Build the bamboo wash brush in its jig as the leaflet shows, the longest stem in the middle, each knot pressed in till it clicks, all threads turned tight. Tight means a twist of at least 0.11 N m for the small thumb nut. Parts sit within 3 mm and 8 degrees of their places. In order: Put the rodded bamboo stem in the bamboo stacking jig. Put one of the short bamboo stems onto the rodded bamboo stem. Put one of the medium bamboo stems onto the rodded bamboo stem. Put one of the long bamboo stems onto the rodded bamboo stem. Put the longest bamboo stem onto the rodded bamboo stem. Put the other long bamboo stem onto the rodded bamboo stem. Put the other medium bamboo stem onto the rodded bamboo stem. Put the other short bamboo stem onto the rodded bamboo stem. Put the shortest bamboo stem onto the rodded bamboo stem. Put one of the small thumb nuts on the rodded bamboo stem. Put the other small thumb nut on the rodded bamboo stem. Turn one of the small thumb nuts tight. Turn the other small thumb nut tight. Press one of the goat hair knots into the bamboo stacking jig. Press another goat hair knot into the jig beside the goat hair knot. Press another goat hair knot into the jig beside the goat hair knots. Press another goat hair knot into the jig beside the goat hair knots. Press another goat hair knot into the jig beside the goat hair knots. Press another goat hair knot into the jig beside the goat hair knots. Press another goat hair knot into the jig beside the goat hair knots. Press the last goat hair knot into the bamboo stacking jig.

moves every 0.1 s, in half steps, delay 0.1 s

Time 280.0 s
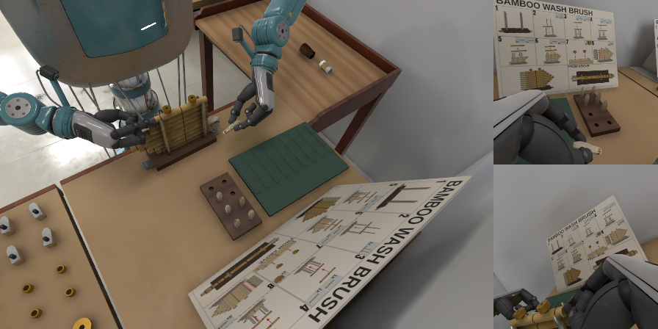C557 R454616345582524552555491417000t521544580i517550625m506543575e331595348 L500627362433562458441491580001t516465624i518444626m507455563e538570468

L490524560478494547500
L479534556478492547500
Ri499502500 L470536540481492542500
L463524510486494525500
Ri499503500 L466510491494496512500
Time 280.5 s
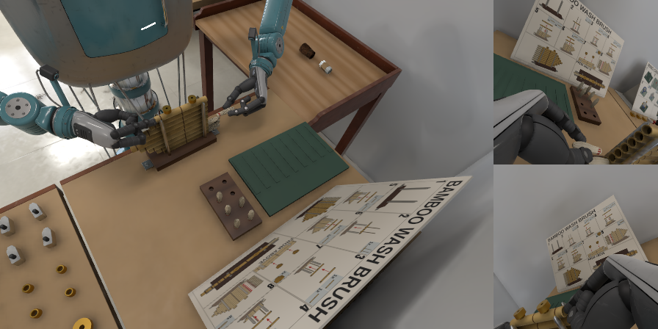C557 R454616345582524552555491417000t521544580i517550625m506543575e331595348 L495632375420523445441483579001t516465624i518444626m507455563e524583481

Ri499503500 L480504490
Ri499503500 L495500496500500500500t504484494
Ri499503500
Ri499503500
Ri499503500
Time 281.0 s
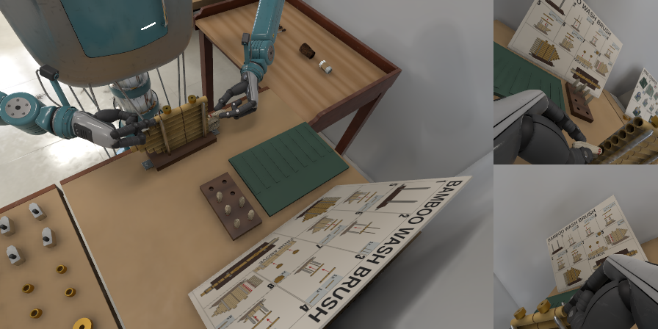C557 R454616345582524552555491417000t521544580i517550625m506543575e331595348 L491633373420520444441483579001t517465624i518443626m507455563e522585480

Ri499503500
Ri499503500 L500502500
Ri499503500
Ri499503500
Ri499503500
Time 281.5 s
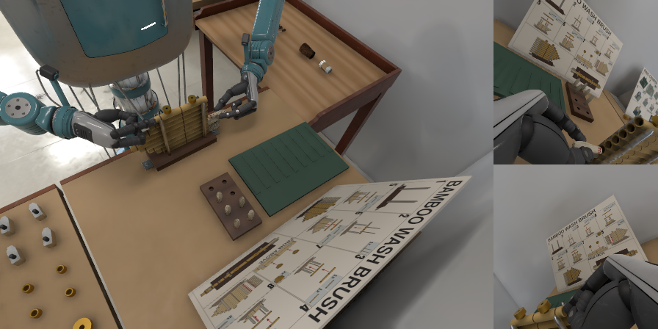C557 R454616345582524552555491417000t521544580i517550625m506543575e331595348 L491633373420520444441483579001t517465624i518443626m507455563e522585480

Ri499503500
Ri499503500 Lt503483494i501518492
Ri499503500 L499500498502496499500t504475489i504526487
Ri499503500 L499498498505492496500t504474489
Ri499503500 L496498498t503473488i506526487
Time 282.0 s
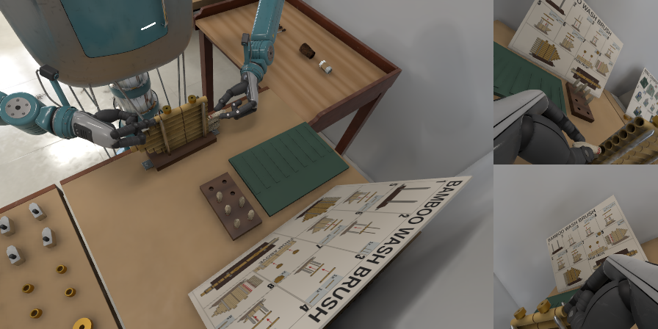C557 R454616345582524552555491417000t521544580i517550625m506543575e331595348 L491633373421521443439483577000t519465624i516444625m507455563e521585481

Ri499503500 L495500496500496497500t500479492i504522491
Ri499503500 L490500493499498498500t499487496i503515495m500499499
Ri499503500 L486500491t498489497i502513496
Ri499503500 L491500494i502514495
Ri499503500
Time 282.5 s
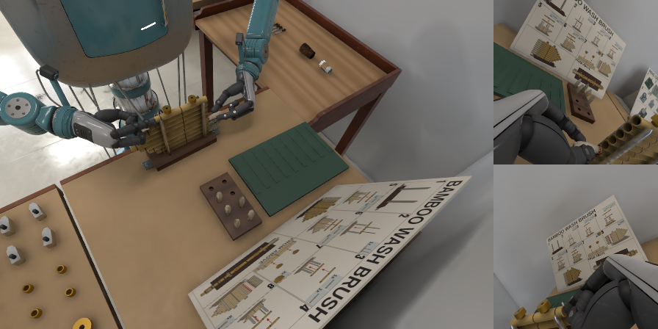C557 R454616346582524552555491417000t521544580i517550625m506543575e331595348 L489633371423523441437483576001t519465624i516443626m507454562e519588481

Ri499503500
Ri499503500 L500500500
Ri499503500 Lt498487495i502514494m500501501
Ri499503500 L498500497i502515494
Ri499503500 L494500495t498486495
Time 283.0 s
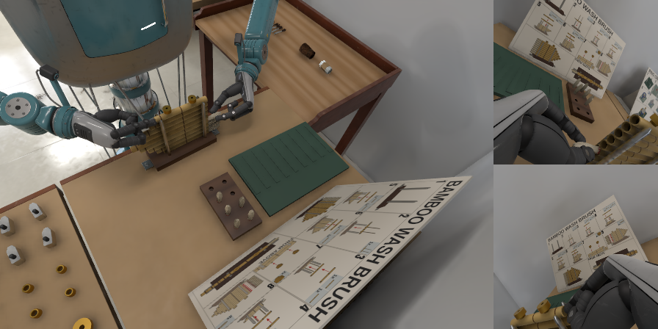C557 R454616346582524552555491417000t521544580i517550625m506543575e331595348 L489633371423523441437483576001t518465624i516444626m507455562e519588481

R501500502i499503500 L490500493
R502500503i499503500 L487500492
L487500492t500485495i503516494
R504500505 L484500489t500482494i503519492
Ri499504500 L483500490t501479492i504522490
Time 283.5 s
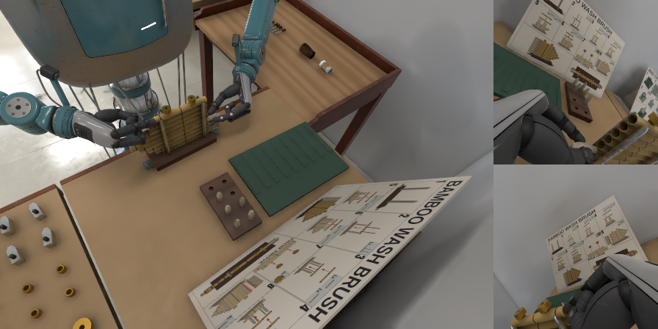C557 R454616345582524552555491417000t521544580i517550625m506543575e331595348 L487633369423523441437483576001t517465624i516444626m507455563e518589480

Lt501475490i505525488
L492500496t502473488i506528485
R500500503 L500500503t502470486i506530483
Ri499505500 L505500506
L510502510
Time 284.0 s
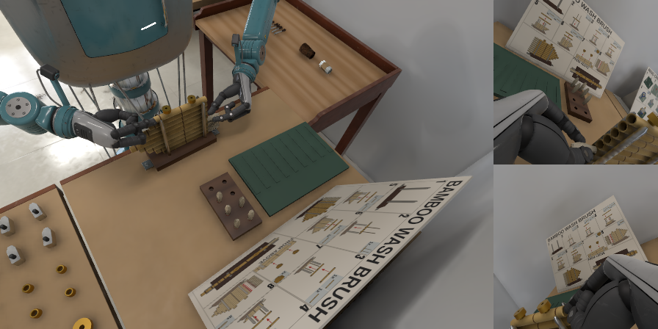C557 R454616345582524552555491417000t521544580i517550625m506543575e331595348 L487633370423523441437483576000t517465624i516444625m507455563e518589481

R500500500i499504500 L510502507t501474489i505528486
Ri499504500 Lt502471487i506531484
Ri499504500
Ri499504500 Li506531483
Ri499504500
Ri499504500
Ri499504500
Lt501482493i504520491
Lt500497499i501503499
Lt500501500i500499500
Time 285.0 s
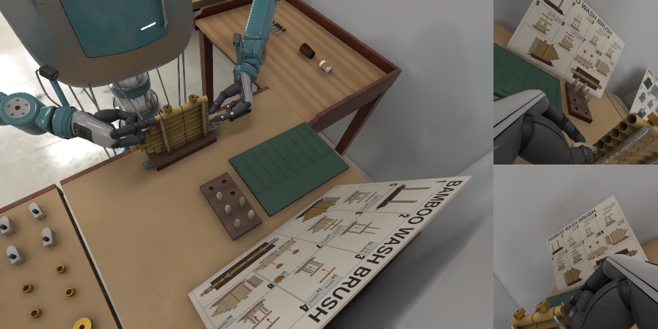C557 R454616345582524552555491417000t521544580i517550625m506543575e331595348 L488633370423522441437483576000t517465624i516444626m507455563e518588481

Lt500501500i500499500
Lt500501500i500499500
Lt500502500i500498500
L501500502t499507500i499492499m500501503
Lt498507500m500500504
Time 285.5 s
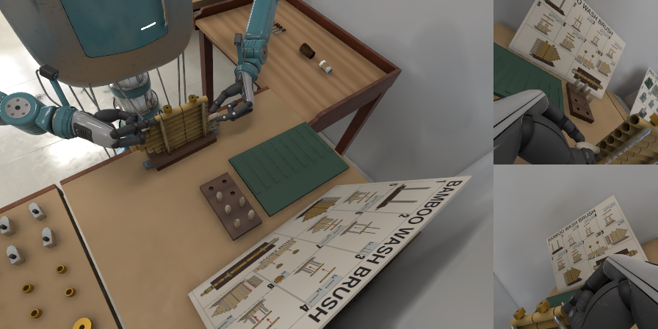C557 R454616345582524552555491417000t521544580i517550625m506543575e331595348 L489633371423523441437483576005t517468624i516440626m507455563e519588481

Lt498503500i499495500m500502505
Lt499499500m500501507
L508498504m500500504
L528494517502500499500i500501500m499499504
Ri499505500 L541486514506502491500t499500500
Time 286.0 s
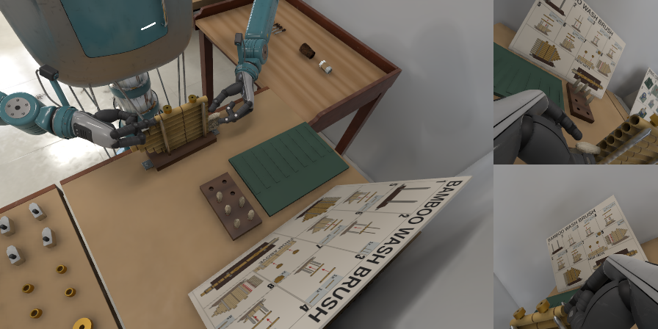C557 R454616345582524552555491417000t521544580i517550625m506543575e331595348 L490632372423523441437483576011t516472624i515434626m507457571e520586482

L540478480516508471500m500500502
L535472446524512452500m500500502
L531470432528512444500e562458426
L526470428530510443500e540484420
L510474417533514438500e525508394
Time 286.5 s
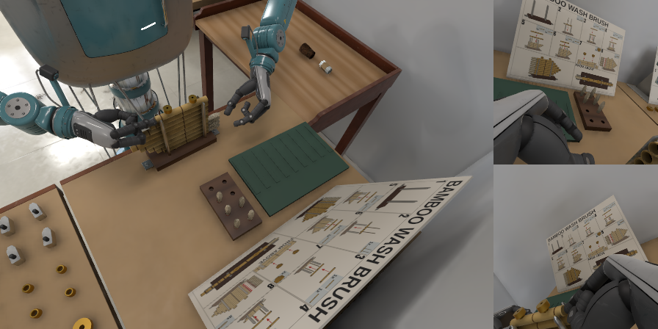C557 R454616345582524552555491417000t521544580i517550625m506543575e331595348 L500628362433558454438490578011t515472624i515434626m506457574e535576468

L502478399537516430500
Ri499504500 L488486384539518426500
L472496379538516427500
L458504381534514429500
L452508383534514432500e412476303
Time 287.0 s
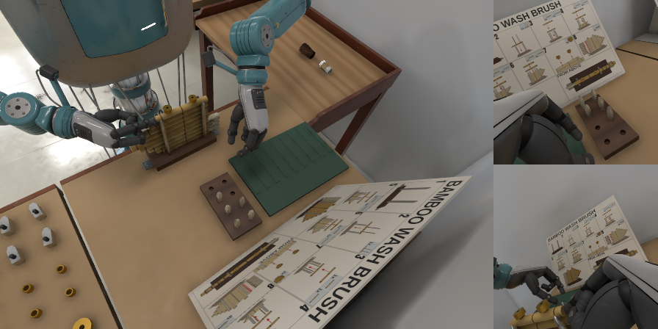C557 R454616345582524552555491417000t521544580i517550625m506543575e331595348 L499626335480597489448499585011t515472624i515434626m506457574e530579420

L458508401528512444500
L470504427519508458500
L484504459511504474500
hold
Ri499505501
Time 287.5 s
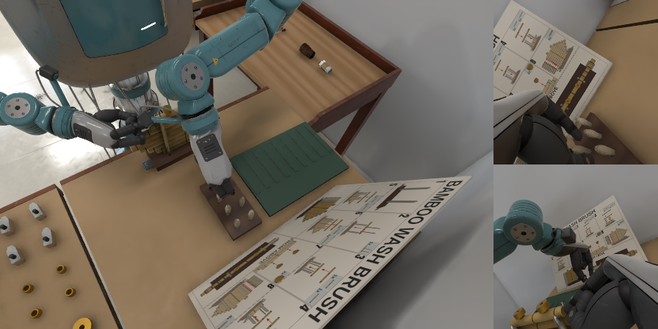C557 R454616345582524552555491417000t521544580i517550625m506543575e331595348 L492627316518598510455499589011t515472624i515434626m506457574e514573394

hold
L500502500
L500516500
L497538502
L497550502
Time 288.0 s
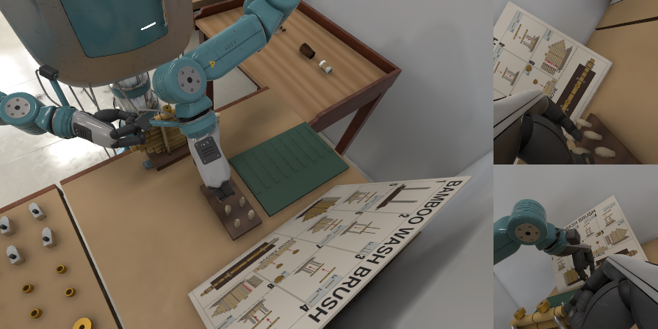C557 R454616345582524552555491417000t521544580i517551625m506543575e331595348 L492631316518598510455500589011t515472624i515434626m506457574e513575395

Ri499504500 L500548503
Ri499504500 L500532500
L498514501
L500502500
hold
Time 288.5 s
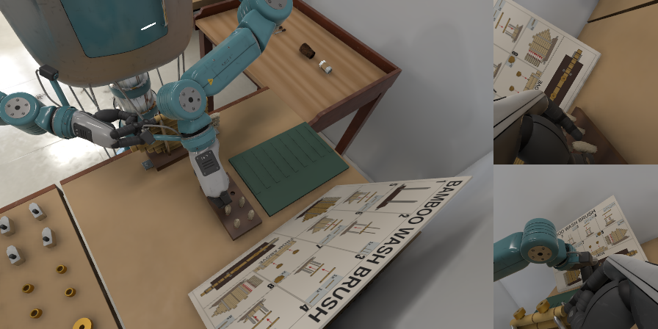C557 R454616345582524552555491417000t521544580i517550625m506543575e331595348 L492638317518598510455500589011t515472624i515434626m506457574e511579396

Lt500497500i500505500
Lt500496500i500506500
Lt500496500i501507500
Lt500496500i501507499
Lt500496500i501507500
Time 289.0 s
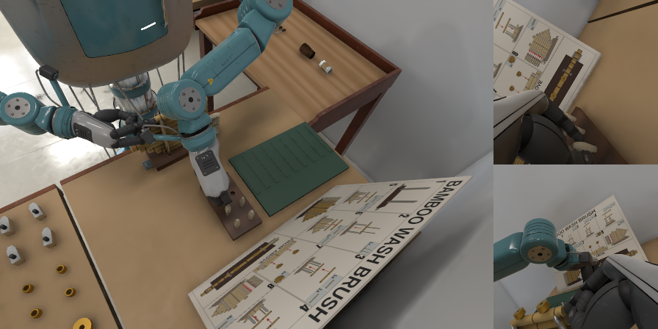C557 R454616345582524552555491417000t521544580i517550625m506543575e331595348 L492638317518598509455500589003t515468624i516442626m506457574e511579396

Lt500499500i500502500
Lt501493498i501508497m500500499
Lt501487495i502514494m500500497
Ri499505501 Lt502483494i503516493
Lm500500497
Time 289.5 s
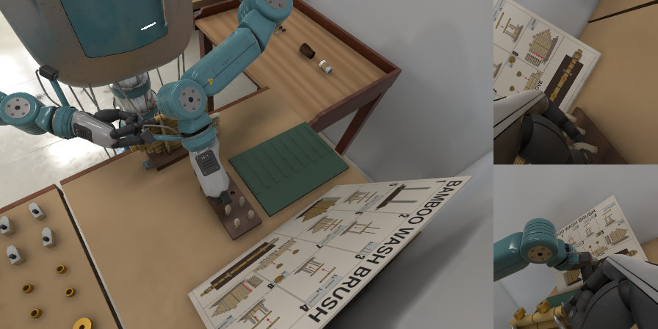C557 R454616345582524552555491417000t521544580i517550625m506543575e331595348 L492638317518598509455500589001t515466624i516444625m506456572e511579396

Lt502483494i503516493m500500497
Lm500500497
Li503516494m500500497
L500496500
L500484500t502484495m500500497
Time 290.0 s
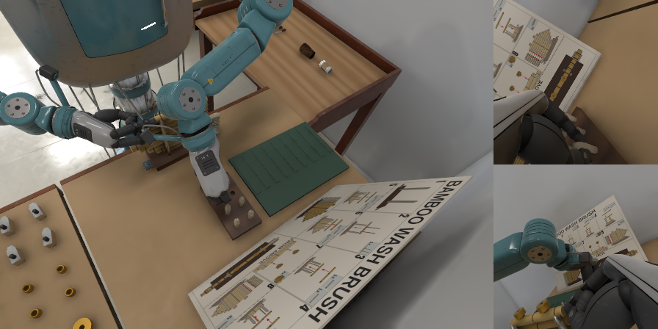C557 R454616345582524552555491417000t521544580i517550625m506543575e331595348 L492638317518598509455500589000t515466624i517444626m506456568e511578396

Ri499504500 L500468500e511482494
Ri499504500 L500448503t503484495i502517493m500500497e518474494
L504438512498498507500e530478507
L512450543488494527500e562498556
L519470576478490547500t504485495m500499498e586520608
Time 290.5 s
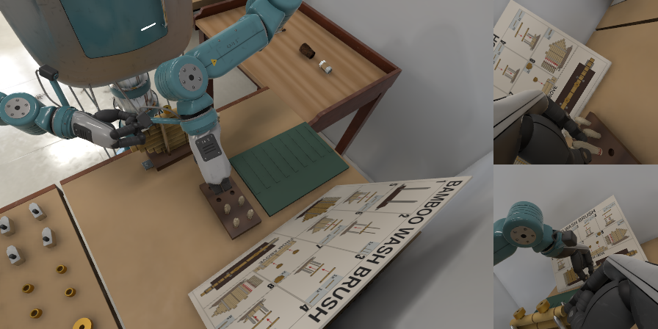C557 R454616345582524552555491417000t521544580i517550625m506543575e331595348 L493626320510599505453500588000t514465624i520444626m506456564e519575400

L526490598473488560500e588532651
Ri500501500 L528504607469488566500e575532679
Ri500500499 L527512610468488567500e555518694
L526514611467488570500e535500694
L523514610467488570500t505485495i499518493e515480684
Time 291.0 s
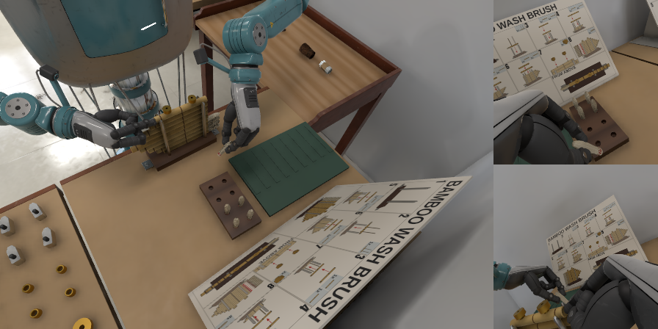C557 R454616345582524552555491417000t521544580i517550625m506543575e331595348 L497625347456586475445496583000t514465624i520444626m506455562e536580446

L522514609467486570500e501466662
Ri500500499 L518516607467486570500
L510520600468488567500
L493524580470488560500
Ri500499499 L475526556476490551500
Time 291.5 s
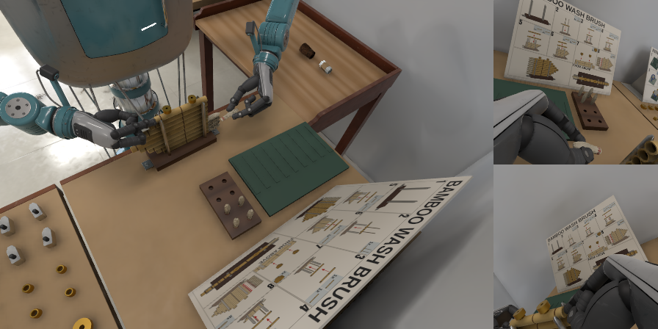C557 R454616345582524552555491417000t521544580i517549625m506543575e331595348 L498628372423537449441486579001t517466624i516444626m506455562e532573477

L461518522485494534500
L464508495494498515500
Ri500499499 L477502490498500504500
Ri500499499
hold
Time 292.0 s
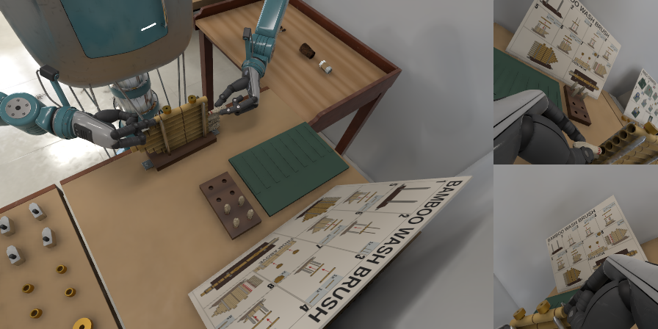C557 R454616345582524552555491417000t521544580i517549625m506543575e331595348 L491629373419521444441483579001t517466624i516444626m506455562e528579478

Ri500500499
L499500498500498500500t501480493i504521491
Ri500500499 L496500498500496500500t502475490i505526487
Ri500501500 L494502499502494499500t502474489i505527486
L495500496t503473488i506529485
L492500493500498500500t503472488
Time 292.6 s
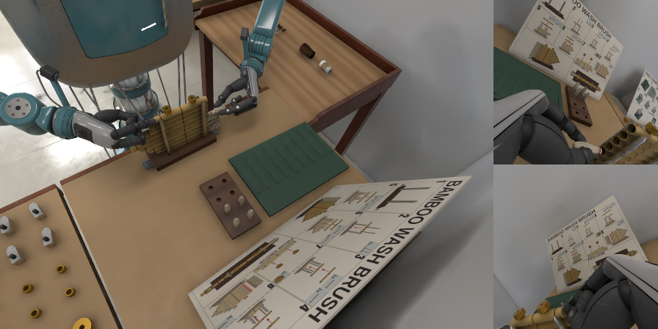C557 R454616345582524552555491417000t521544580i517549625m506543575e331595348 L491630372421521442439482577001t517466624i517445626m506455562e526582480

Ri500501500 L490500493i505528486
Ri500502500 L488500494
Ri500502500 L492500496
R500500503
L500500500
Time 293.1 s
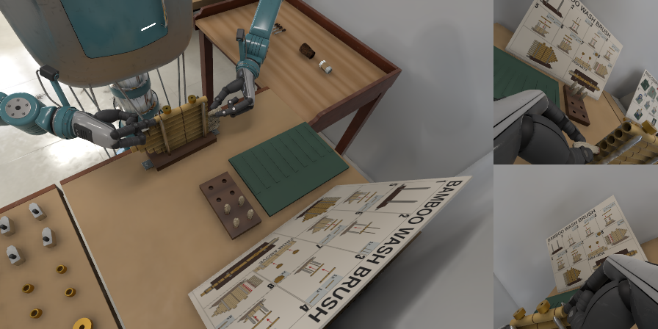C557 R454616345582524552555491417000t521544580i517550625m506543575e331595348 L489629371422521442438482577000t517465624i516444626m506455562e524584480

Ri499502500
Lt502471487i506530484
Ri499503500 L496500498t503469486i507531483
Ri499503500 L492500493
R502500503 L488500491
L487500492i507532483
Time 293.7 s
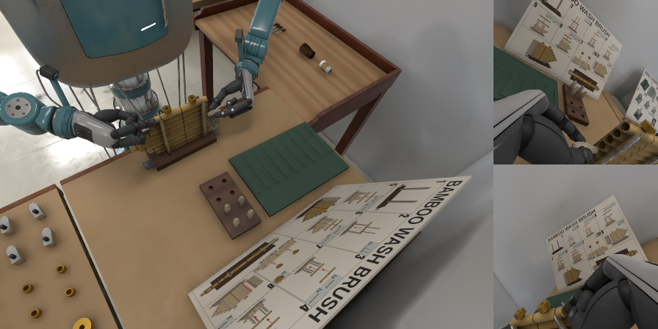C557 R454616345582524552555491417000t521544580i517550625m506543575e331595348 L488630370422521442438482577000t516465624i516444626m506455562e523585479

R504500505 L486498491
R505500506 L482498489
R505500506i499504500
L487500492
R501500504 L493500498
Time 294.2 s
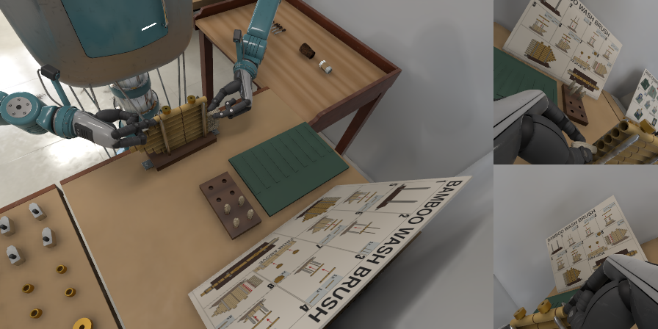C557 R454616345582524552555491417000t521544580i517549625m506543575e332595348 L487629369422522442438483576000t516465624i516444626m506455562e522586479

R500500503i499505501 L500500503
R500500503 L505500506
R498500501 L509500508
R500500500i499504500 L509502506
hold
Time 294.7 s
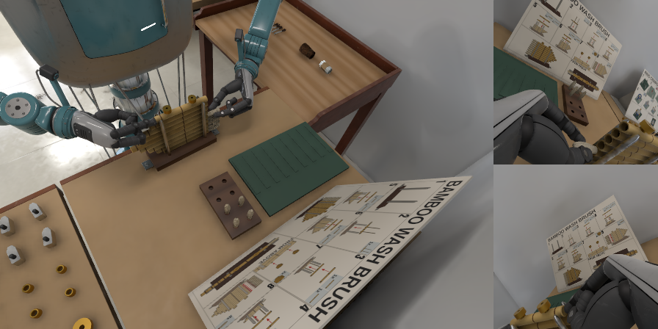C557 R454616346582524552555491417000t521544580i517550625m506543575e331595348 L488629370421521442438483577000t516465624i516444626m506455562e524584479

Ri499502500
hold
Ri500502500
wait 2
Ri499503500
Ri499504500
hold
Ri499505501
Ri499505501 Lt502471487i506531484
Ri499505501 Lt501485495i503516494
R500502500i499505501 Lt500501500i499500500
Ri499506501 L505500504i499499500
Ri499506501 Lt500501500i500499500
Ri499506501 Lt500501499i500499499
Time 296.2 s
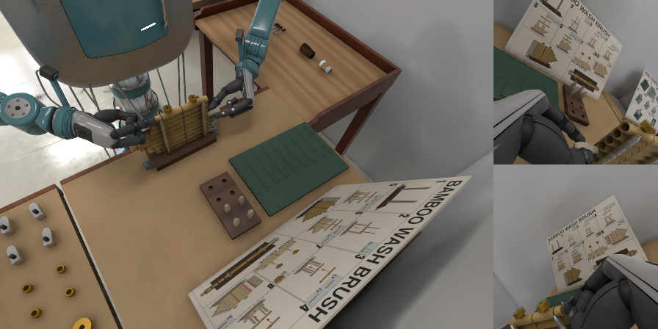C557 R454616345582524552555491417000t521544580i517549625m506543575e331595348 L488629370422521442438483577003t516467624i516442626m506455562e524584479

Ri499506501 Lt500503499i500497499
Ri499506501 Lt499507500i499491499m500500502
Ri499506501 Lt499505501m500501507
Ri499506501 Lt499501501i499496500m500501505
Ri499506501 Lm500501507
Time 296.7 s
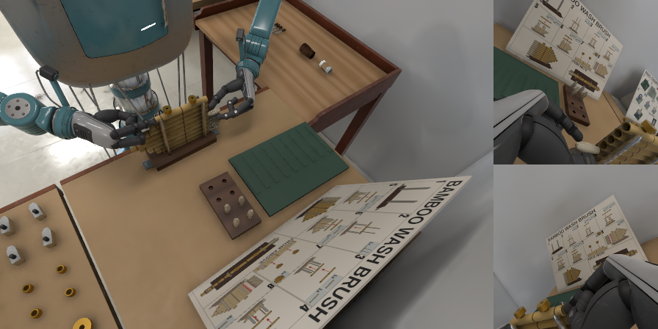C557 R454616345582524552555491417000t521544580i517550625m506543575e331595348 L489629371422521442438483577013t515473624i515434625m506456567e524584479

Ri499507501 L513498508t500499500i500501500m500500505
L533492520500500497500m500500505
L545486504508504484500
Ri499506501 L545482466516508465500
Ri499503500 L540480427528512447500
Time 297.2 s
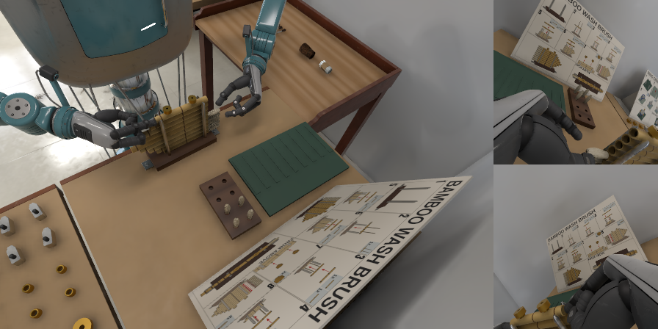C557 R454616346582524552555491417000t521544580i517552626m506543575e331595348 L496628372423530444438485577011t515472625i515434625m506457573e530577478

Ri500502500 L538478401534514432500
Ri500501500 L535478386538516424500
Ri500501500 L527482382540516423500
Ri500501500 L513490380540514423500
Ri500501500 L498500377540514423500m500500501
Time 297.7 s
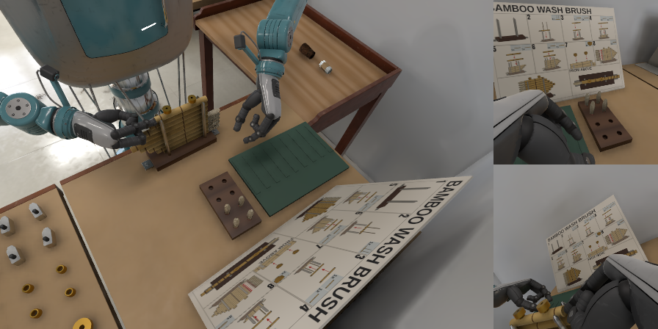C557 R454616345582524552555491417000t521544580i517550625m506543575e331595348 L506625345454585473444496583011t515472625i515434625m506457573e535581443

Ri500501500 L486506378538514424500
L482508383536514428500
Ri500500499 L484508405528512441500
L488508434520508457500
Ri499501499 L494506465511504474500
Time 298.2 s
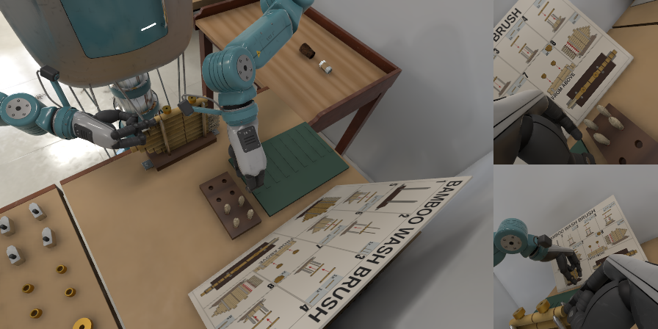C557 R454616345582524552555491417000t521544580i517549625m506543575e331595348 L505627317511599506453499588011t515472625i515434625m507457574e519576400

L498504487
hold
Ri500501500
Ri499502500
hold
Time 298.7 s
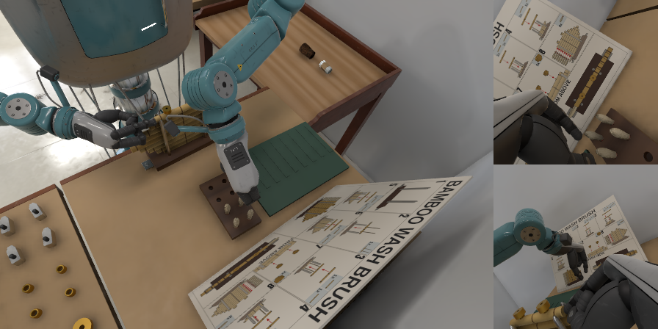C557 R454616345582524552555491417000t521544580i517549625m506543575e331595348 L505628314518598509454500589011t515472625i515434625m507457574e516575398

L498506501e502496499
L497526502502500499500
Ri499502500 L496544505
L495550504
Ri499503500 L498540501
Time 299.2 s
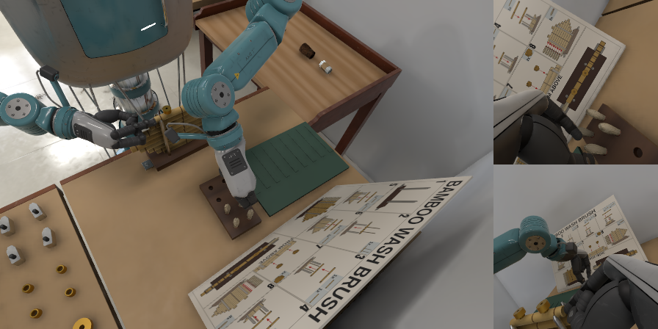C557 R454616345582524552555491417000t521544580i517550625m506543575e331595348 L504635315519598510454500589011t515472625i515434625m507457574e515578398

Ri499503500 L498524501
Ri499503500
Ri499503500 L500500500
Ri499503500 Lt500499500
Ri499503500 Lt500495500i500505500
Ri499503500
Ri499503500 Lt500495500i501505500
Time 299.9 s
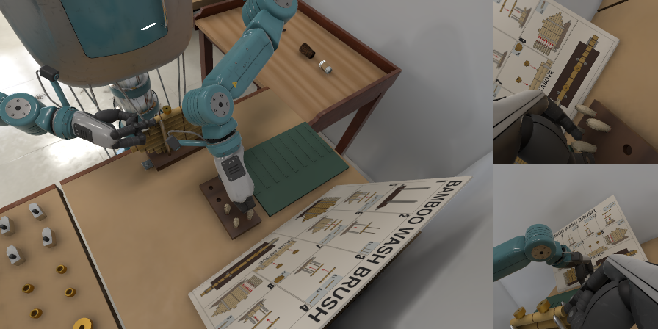C557 R454616345582524552555491417000t521544580i517550625m506543575e331595348 L504638315519598510454500589007t515469625i515436626m507457574e514579398

Ri499503500 Lt500495500i501505500
Ri499503500 Lt500495500i501505500
Ri499503500 Lt500499500i500502500
Ri499503500 Lt501494498i501507498m500500499
Ri499503500 Lt501487495i502513495m500500497
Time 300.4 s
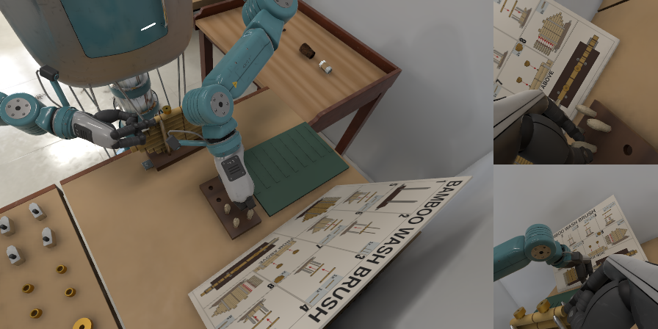C557 R454616345582524552555491417000t521544580i517550625m506543575e331595348 L504638315519598510454500589002t515466625i516441626m506457574e514579398

Lt502483493i503517493
Ri499504500 Lt501484494m500500497
Ri499504500 Lt501483494m500500497
Ri499504500 Li502516494m500500497
Ri499504500 Lt502483494m500500497
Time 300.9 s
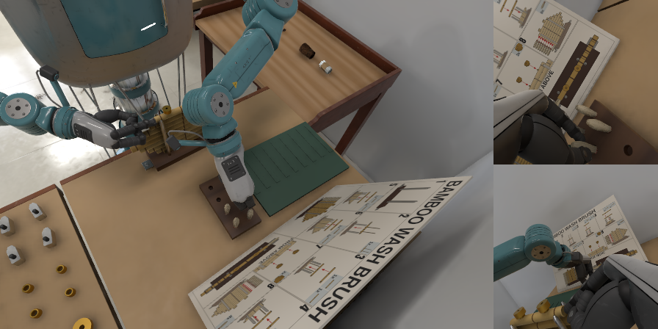C557 R454616345582524552555491417000t521544580i517550625m506543575e331595348 L504638315519598510454500589000t515464624i517442625m507457570e514579398

Ri499504500
Ri499504500 Lm500500497
Ri499504500 L500492500
Ri499504500 L500476500m500500497
Ri499504500 L501456502
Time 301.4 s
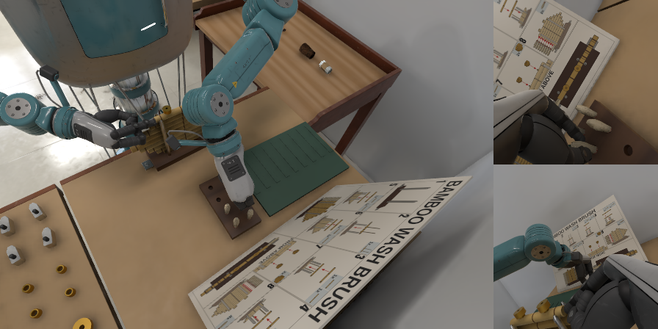C557 R454616345582524552555491417000t521544580i517550625m506543575e331595348 L504637315519598510454500589000t515464624i517442625m507457566e514578398

Ri499504500 L500438503500500503500
Ri499504500 L500440527493498518500m500499499e544484529
Ri499504500 L502456563483494538500e570504580
Ri499504500 L506476591475490554500e578524627
L505492606470486563500e567534660
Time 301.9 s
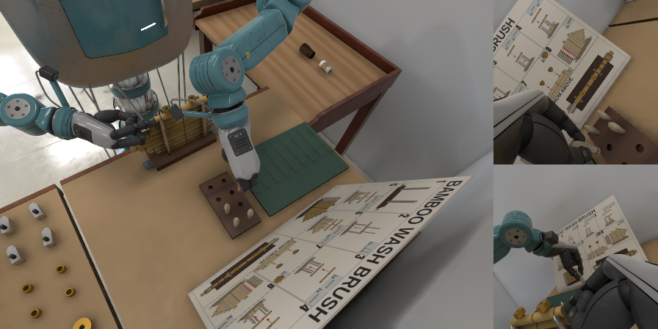C557 R454616345582524552555491417000t521544580i517550625m506543575e331595349 L504624323501600501452499588000t515464624i517442625m507456563e527578414

R500500500 L504502612468486567500e552528679
L504506615467488570500e535512686
L502508616467488570500e518490684
L499508616467488570500e506470671
L497510612467488570500
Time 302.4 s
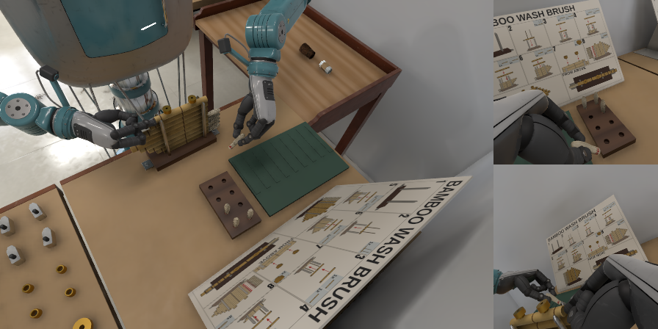C557 R454616345582524552555491417000t521544580i517550625m506543575e331595349 L502623352447579469444494582000t515464624i517442625m507456563e535579461

L493512608467488570500t503483494m500499499
L487516592469486566500
L478522571472486559500
L466520541480492543500
L459512506490496523500
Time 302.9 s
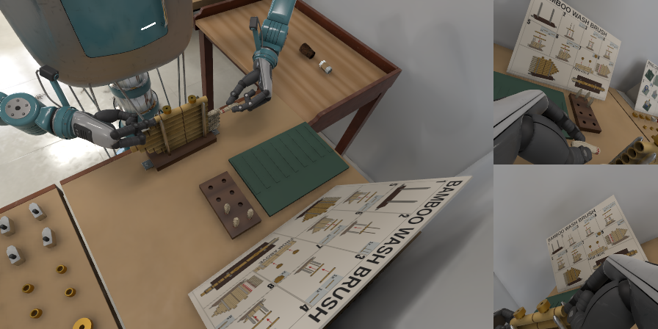C557 R454616345582524552555491417000t521544580i517550625m506543575e331595348 L497625374421527446441484579000t516464624i517442626m507455563e533571477

L467506490
L484502492500500503500
hold
Ri499504500
hold
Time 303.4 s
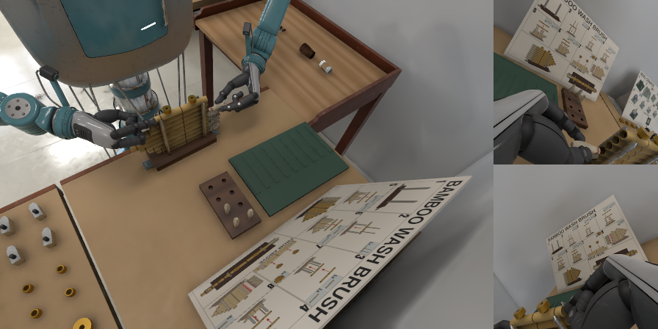C557 R454616345582524552555491417000t521544580i517550625m506543575e331595348 L491626373420520444441483579000t516464624i517442626m507455563e532575476

L497500500498498501500t505476490i504525488
L494498499498492504500t505474489i505527487
Ri499505500 L493498500500490503500t505473488i505527487
L493500498t502480493i504519492
L492500493t500488496i502512496
Ri499504500 L488500491i501513495
